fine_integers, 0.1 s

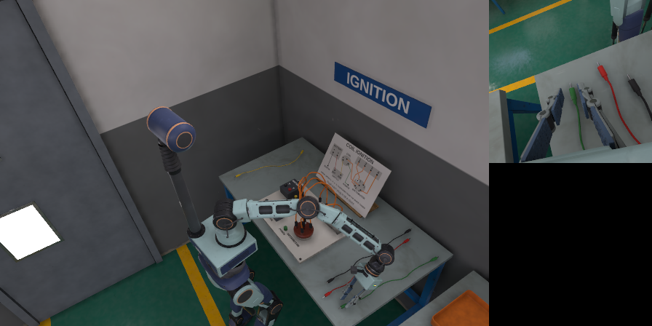R 255 -504 54, -56 16 -81, 27 96 1, 30. Base. Camera -394 -944 1518, 39 66 -65, 78 -60 -14
25520,-50445,5443,-3370,-24996,-1168,3038,0,0,0

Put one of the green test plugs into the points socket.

25515,-50322,3783,-3389,-25045,-1133,3039,3,13,0
